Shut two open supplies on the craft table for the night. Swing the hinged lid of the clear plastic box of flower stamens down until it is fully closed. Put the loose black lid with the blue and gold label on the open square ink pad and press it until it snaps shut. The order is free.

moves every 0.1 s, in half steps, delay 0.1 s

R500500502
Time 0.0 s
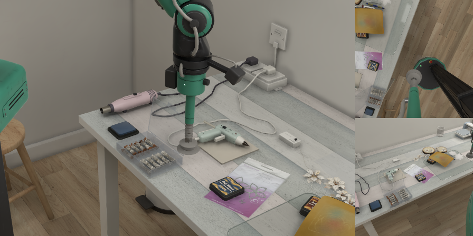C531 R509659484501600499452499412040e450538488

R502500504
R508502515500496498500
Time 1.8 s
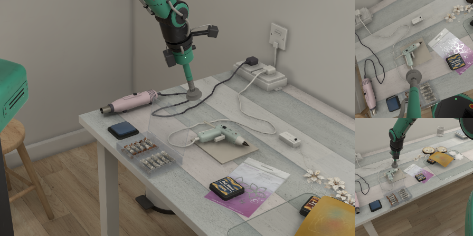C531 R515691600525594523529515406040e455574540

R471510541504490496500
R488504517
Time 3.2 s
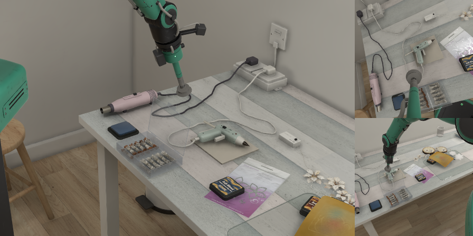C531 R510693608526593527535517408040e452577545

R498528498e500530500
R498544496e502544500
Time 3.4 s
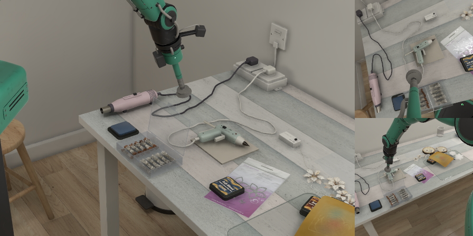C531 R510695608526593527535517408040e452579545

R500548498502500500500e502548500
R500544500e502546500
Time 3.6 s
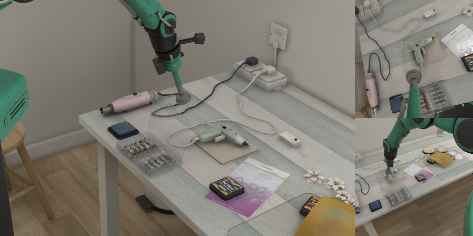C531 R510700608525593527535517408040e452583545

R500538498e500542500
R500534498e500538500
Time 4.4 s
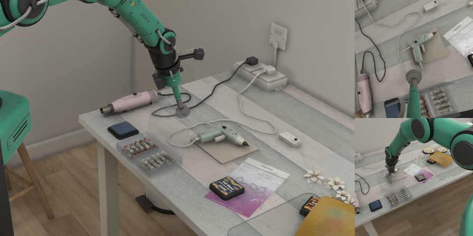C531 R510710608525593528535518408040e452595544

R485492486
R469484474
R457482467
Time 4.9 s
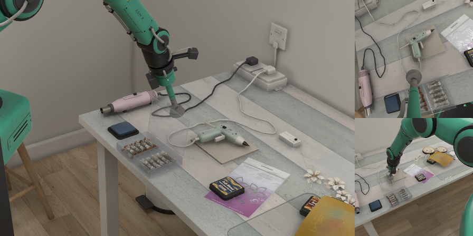C531 R505708604526592528535518408040e449588543

R444510460
R444524460
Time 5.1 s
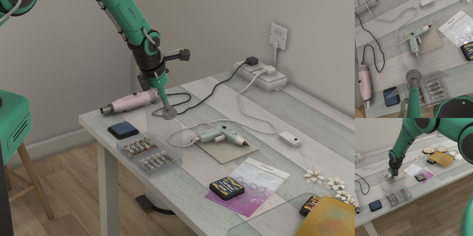C531 R499708600526592529535519408040e447584541

R446536462502500500500
R451548466
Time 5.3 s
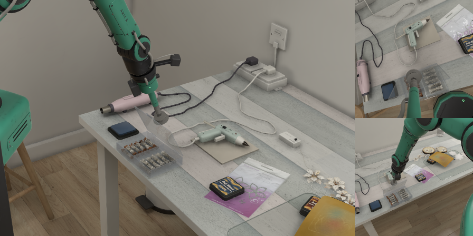C531 R493710595526592529535519408040e445582541

R461554473502500500500
R468558480502500500500
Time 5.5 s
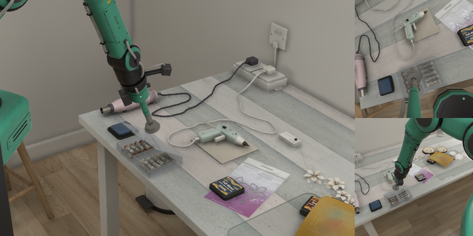C531 R488715592526592530535520409040e445583541

R475556485
R489544495
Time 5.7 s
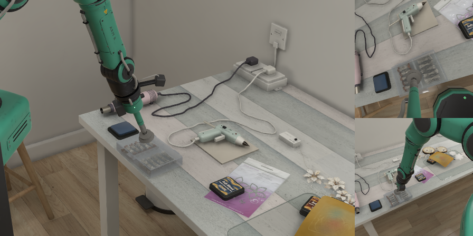C531 R484722589525592531535521409040e445587542

R500532502
R504516504
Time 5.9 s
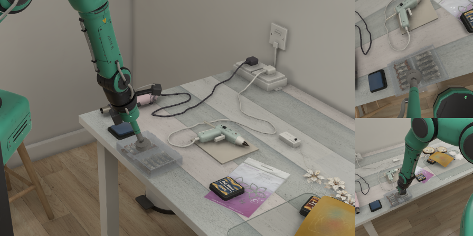C531 R483727589525592531535521409040e445591543

hold
hold
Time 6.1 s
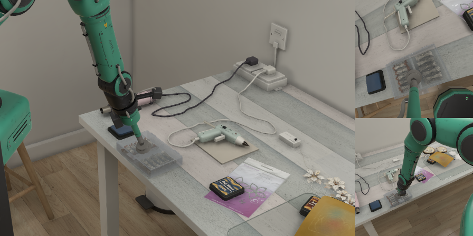C531 R483729590525592531535521409040e446593544

hold
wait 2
R500500498
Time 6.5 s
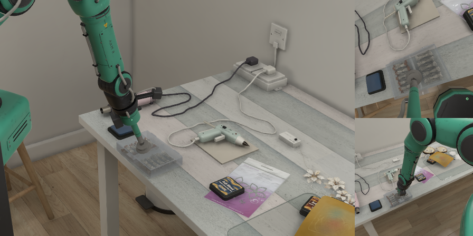C531 R483729590525592531535521409040e446593544

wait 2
R500478486502504500500
R503456472504510500500
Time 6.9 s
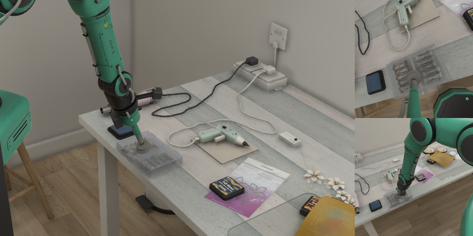C531 R483729589525592531535521409040e446593544

R529448459504518500500
R558458446504522500500
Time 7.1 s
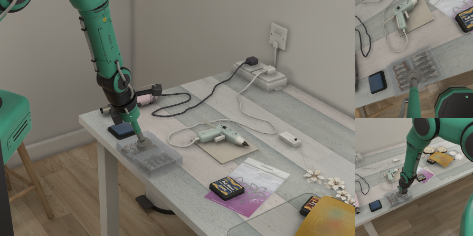C531 R484723586527591531530523408040e445589542

R581476443502524500500
R591490444502524498500
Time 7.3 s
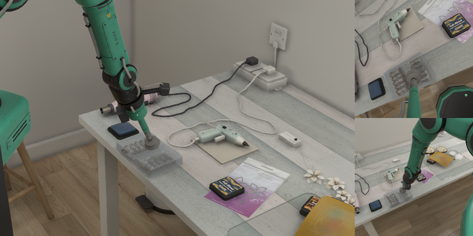C531 R491719580529591530522524406040e448585537

R595496446502524498500
R593496446500522498500
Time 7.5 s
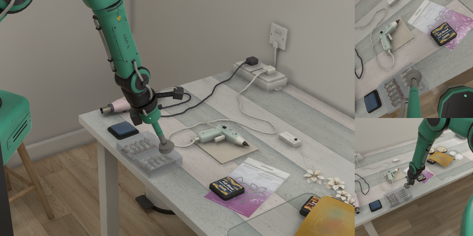C531 R501719574532590528514525404040e452585534

R593498444500522498500
R595498442500522498500
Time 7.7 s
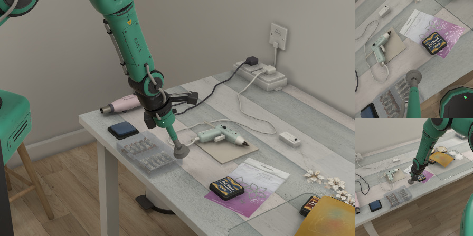C531 R512719569535590525506525403040e456587530

R593502438500522502500
R587504439498520504500
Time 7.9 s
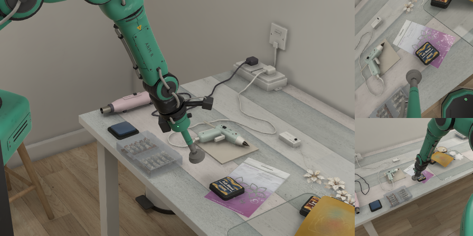C531 R522719563537590523498525403040e460589527

R572506448498514504500
R553504460498510504500
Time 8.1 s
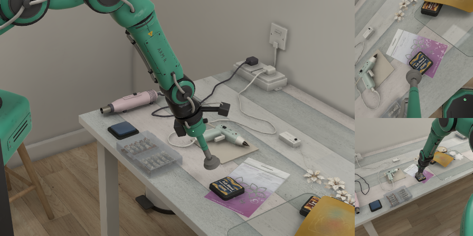C531 R531719557536591519491524403040e464592523

R527502477
R507500491498502500500
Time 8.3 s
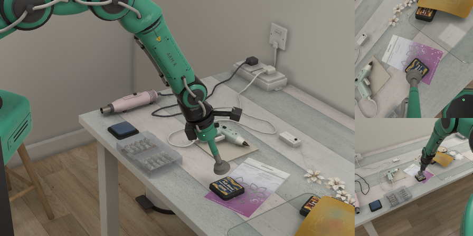C531 R536720554535592518487523404040e467594521

R498498498
hold
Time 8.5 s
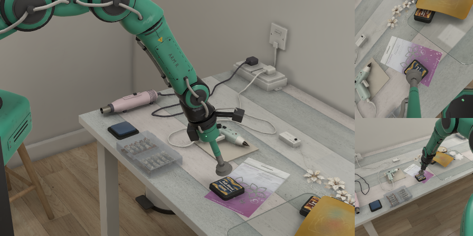C531 R536720553536592517487523404040e467595521

R500500500500500500500
R502510500499500508500
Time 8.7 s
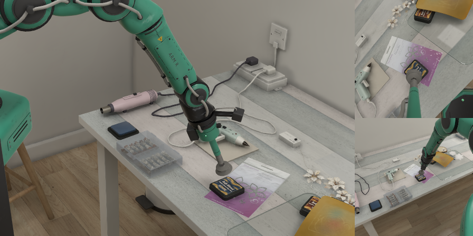C531 R536720553536592517487523403040e467595521

R506522501498498516500
R512534501497498524500
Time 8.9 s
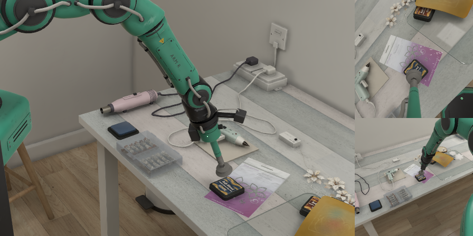C531 R537722553532593516486521403040e468596521

R514542504497498526500
R511544505498498520500
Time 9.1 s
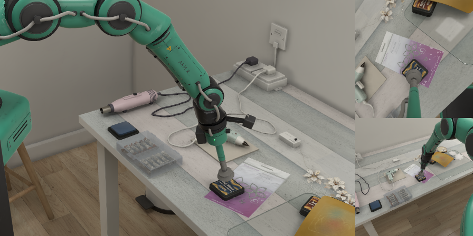C531 R538726553523596515485519403040e470602520

R506540505499500512500
R504534502
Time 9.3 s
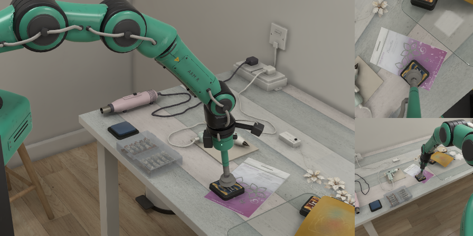C531 R540731554516598514485517403040e472611520

R504528502502500500500
R502518502
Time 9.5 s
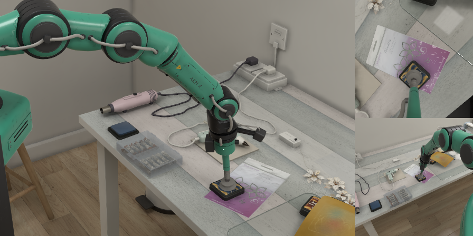C531 R540734555515598514484517403040e473616521

hold
hold
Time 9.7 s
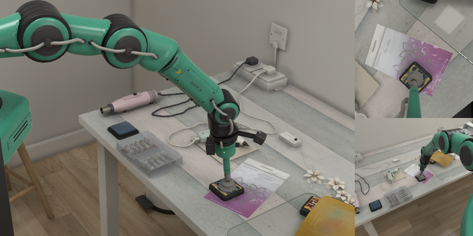C531 R541736555514598515484517403040e473619520

hold
hold
R498500500500500500460
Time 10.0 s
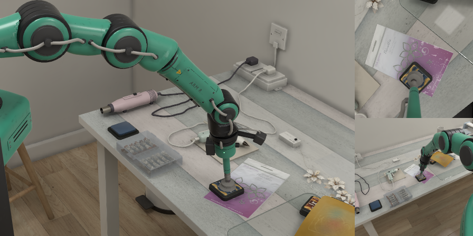C531 R541736555515598515484517403040e473619520

hold
hold
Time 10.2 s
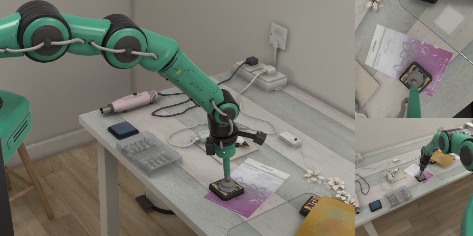C531 R541736555514598515484517403040e473619520

hold
R500500500
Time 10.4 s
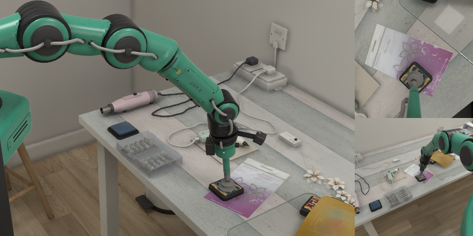C531 R540736555514598515484517403000e473619520

hold
hold
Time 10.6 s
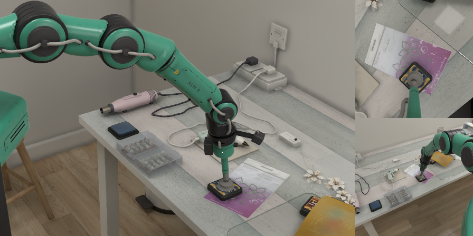C531 R539735554514598515484517403000e473620520

hold
hold
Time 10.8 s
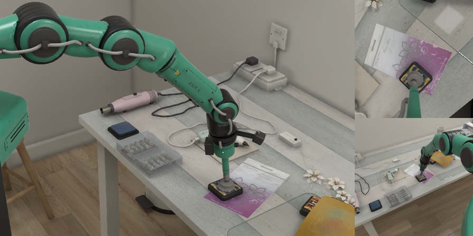C531 R540736555514598514484517403000e473621520

R502502502
hold
